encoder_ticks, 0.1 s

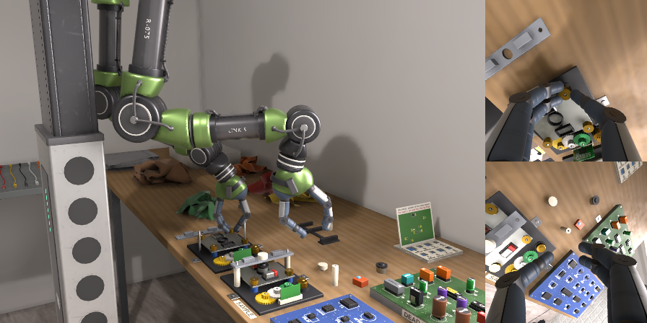R joints 31 -19 112 2 -109 2, 329 -364 948, 35 -20 -91, 76 -51 41, 37, tips 0 -28 145, 12 27 146, -12 26 146. L joints -52 -15 89 -17 -38 -155, 297 -24 844, -1 1 -100, 81 -59 -1, 9, tips 0 15 145, 12 -12 146, -12 -12 146. Torso joints 826. Base. Camera -282 -1184 1330, 46 86 -22, 88 -47 -2
2399,1836,3319,2071,809,2074,37,0,-28,145,12,27,146,-12,26,146,1456,1879,3066,1857,1621,289,9,0,15,145,12,-12,146,-12,-12,146,826,0,0,2048

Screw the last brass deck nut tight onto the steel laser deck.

2399,1836,3319,2071,810,2074,37,0,-28,145,12,27,147,-12,27,146,1434,1882,3063,1754,1582,464,13,0,17,145,12,-15,146,-12,-15,146,826,0,0,2048
